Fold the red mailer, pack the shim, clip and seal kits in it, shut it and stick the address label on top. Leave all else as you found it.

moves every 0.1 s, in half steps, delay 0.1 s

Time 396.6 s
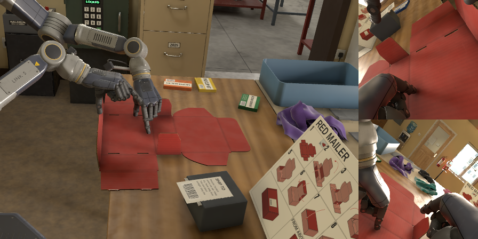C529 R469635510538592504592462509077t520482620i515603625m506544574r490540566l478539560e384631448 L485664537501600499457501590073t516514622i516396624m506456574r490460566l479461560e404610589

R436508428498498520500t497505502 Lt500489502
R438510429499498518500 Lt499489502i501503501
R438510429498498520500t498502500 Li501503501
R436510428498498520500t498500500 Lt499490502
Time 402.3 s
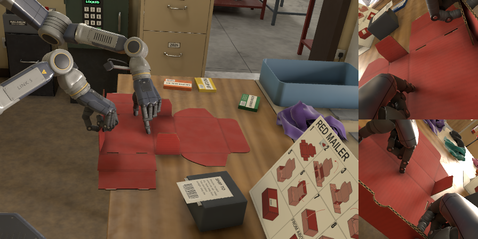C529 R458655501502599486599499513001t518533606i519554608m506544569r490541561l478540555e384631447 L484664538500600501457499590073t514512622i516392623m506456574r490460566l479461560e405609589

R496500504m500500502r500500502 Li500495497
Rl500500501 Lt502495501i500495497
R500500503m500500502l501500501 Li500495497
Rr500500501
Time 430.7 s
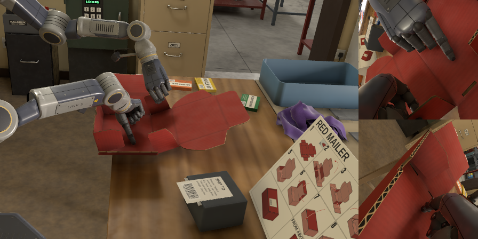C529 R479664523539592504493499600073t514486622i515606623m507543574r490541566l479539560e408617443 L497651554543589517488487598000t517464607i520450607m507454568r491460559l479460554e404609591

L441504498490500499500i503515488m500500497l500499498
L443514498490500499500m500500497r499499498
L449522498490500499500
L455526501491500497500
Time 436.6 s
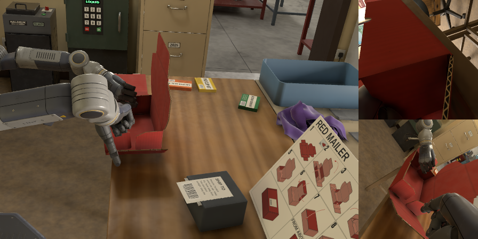C529 R476630450529595514488489599071t516488623i516605624m506543583r490539569l479538561e396607412 L480655554589540523475500597000t516463606i520449606m507455562r490457555l478458551e354635572

Ri504500500m499554535r496556549l493545545
Rm500544515r498562525l492565524
Rm500525502r501534504l495548504
Rr501517497l499525494
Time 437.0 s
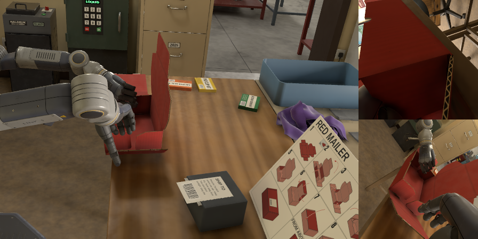C529 R476630450529595514488489599096t516488623i521602625m504598626r487597624l472589608e396607412 L480655554589540523475500597000t516463606i520449606m507455562r490457555l478458551e354635572

Rl500508497
Rl500505498
hold
hold
hold
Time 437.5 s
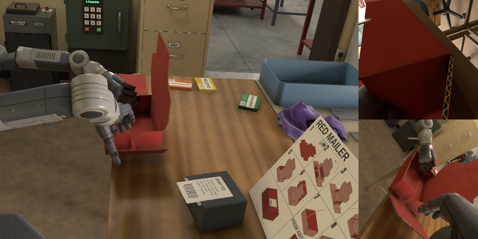C529 R476630450529595514488489599096t515488623i521601626m504606626r487606621l472604602e396607412 L480655554589540523475500597000t516463606i520449606m507455562r490457555l478458551e354635572

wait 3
R514508497503498503500t500509502i500499500m500497500r500495500l500497502
R528516491504494504500t500516502i500491500m500489500r500487500l500491505
R534520491506492506500t500515501r500488500
R530520492506492506500t499510500i500494499m500489500r500488500l501491504
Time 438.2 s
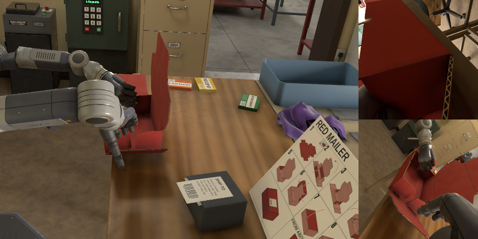C529 R478632448527595516486487598088t516496625i521597627m504602626r487601622l472601604e399605413 L480655554589540523475500597000t516463606i520449606m507455562r490457555l478458551e354635572

R524522495503494506500t499508499i500493499m500489500r500488500l501490503
R517524500503496506500t500511500i500490500m500489500r500488500l500490502
R510526504503496503500t500512500i500490500m500488500r500488500l500487501
R506526506503498503500t500511500i500489500m500488500r500488500l500488500
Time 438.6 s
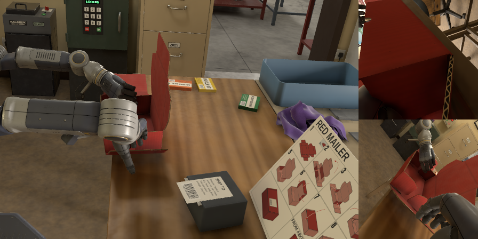C529 R484637447522595521482483597062t515510624i521586626m504587626r487584621l473588609e407601415 L480655554589540523475500597000t516463606i520449606m507455562r490457555l478458551e354635572

R503524508t500509500i500489500m500488500r500489500l500489500
R500522508500500503500t500501499i500498499m500498499r500497500l500497500
R499522510t501513497i500493498m500496498r500497500l500497500
R499522510500498503500t500501500i500498500m500499500l500498500
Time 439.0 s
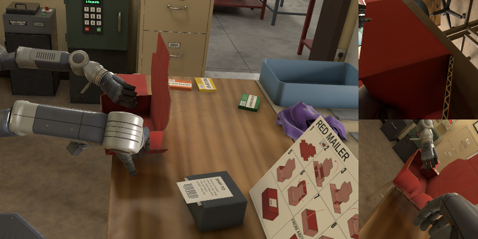C529 R485642448520595523481481596038t515521625i521574626m504574626r487572622l472575609e408601418 L480655554589540523475500597000t516463606i520449606m507455562r490457555l478458551e354635572

R499524510t501511498i500491499m500495499
R499522510500500503500t500497501i500500501m500499501e503500503
R497522509t500506499i500497500m500498500
R499520507501500501500t501515496i500493498m500496499
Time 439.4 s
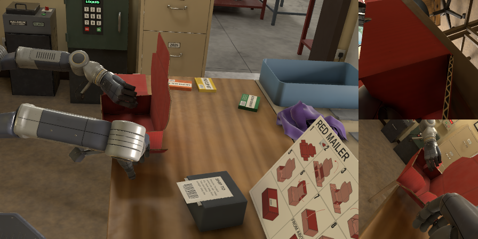C529 R484648450518596523481480596026t516528623i521568625m504571625r487571622l472573609e409602419 L480655554589540523475500597000t516463606i520449606m507455562r490457555l478458551e354635572

R499512507t500496501i501500500m500499500
hold
Rt499488503
Ri500502501
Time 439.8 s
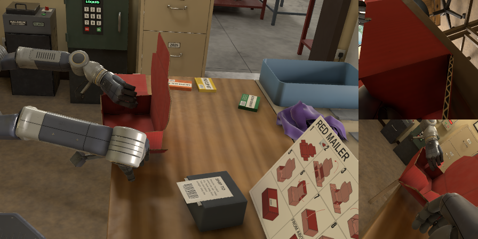C529 R484650451517596524481479596025t516528624i521568625m504570625r487570622l472573609e409602420 L480655554589540523475500597000t516463606i520449606m507455562r490457555l478458551e354635572

hold
hold
R499494521
R498488540
R495476551502500504500
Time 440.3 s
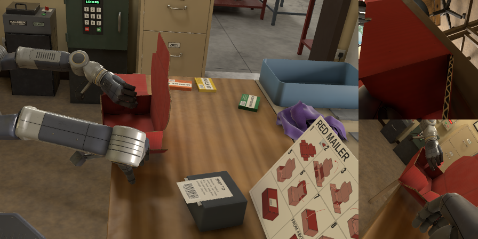C529 R484650452517596524481479596031t515524625i521570626m504570625r487570622l472573609e409603420 L480655554589540523475500597000t516463606i520449606m507455562r490457555l478458551e354635572

R493464554503498508500
R493462560504496510500
R491460561506498511500
R489464564505498513500m499500501e514494511
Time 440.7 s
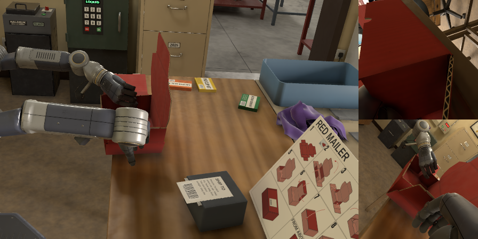C529 R483643463512596527481476595031t515524625i521570626m504570625r487570622l472573609e410604422 L480655554589540523475500597000t516463606i520449606m507455562r490457555l478458551e354635572

R487472568505496513500e514494514
R490480571506496511500
R490488571504498510500
R493496568503498508500
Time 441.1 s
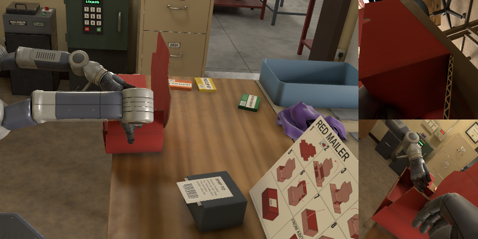C529 R480637478503595531481470594031t515524625i521570626m504570626r487570622l472573609e413603426 L480655554589540523475500597000t516463606i520449606m507455562r490457555l478458551e354635572

R496506565503498506500
R494518558502500504500m500501500
R493530545m500502500
R492538534497500500500m500503500
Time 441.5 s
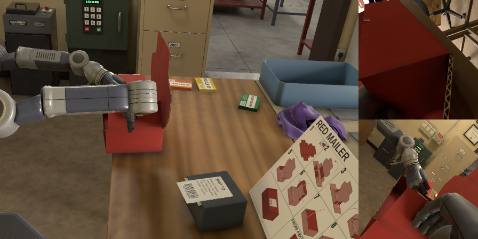C529 R479638491498595532482468593030t515524625i521570626m504568625r487570622l472573609e416605432 L480655554589540523475500597000t516463606i520449607m507455562r490457555l478458551e354635572

R495542526493500499500e499506510
R496546518487500496500i500505501m501502500e500502506
R497548511482500496500i500505501m501500500e502502507
R499548507477500495500i500505501m500499500e504502507
